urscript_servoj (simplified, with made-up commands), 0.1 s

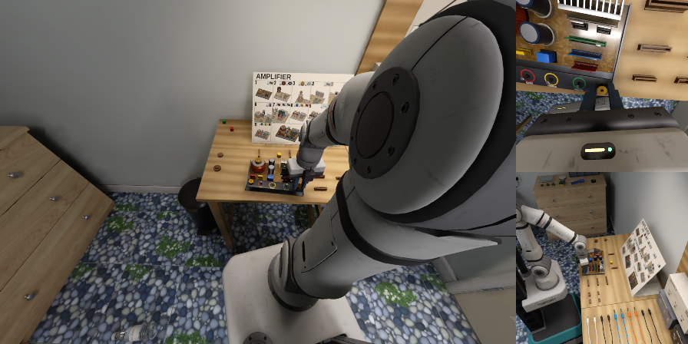R joints 22 -8 142 0 47 -15, 314 -100 46, 0 1 -100, -12 -99 -1, 22. Torso joints 305. Base. Head -14 50. Camera -2 132 552, 62 -15 -77, -24 -97 0
servoj([0.3806, -0.1443, 2.4741, 0.0074, 0.8186, -0.2683])
rq_move(205)
set_torso([0.305])
set_base([0.000, 0.000, 0.0000])
set_head([-0.2431, 0.8741])

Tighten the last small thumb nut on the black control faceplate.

servoj([0.3775, -0.1431, 2.4734, 0.0021, 0.8197, -0.7414])
set_base([0.000, 0.000, -0.0002])
